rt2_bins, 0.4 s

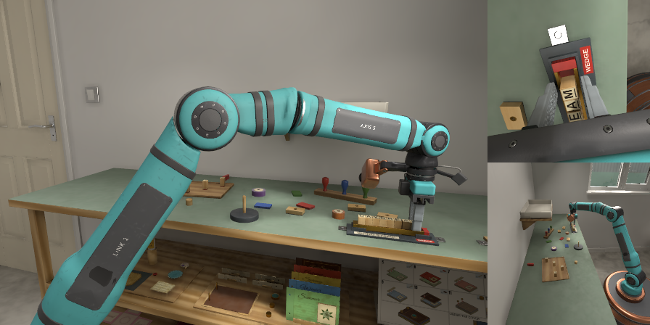R 481 -783 840, 0 1 -100, -100 8 0, 34. Base. Camera -366 -519 1163, 95 22 -20, 23 -97 -1

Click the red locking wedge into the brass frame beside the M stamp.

0 144 153 158 124 125 117 177 128 128 128
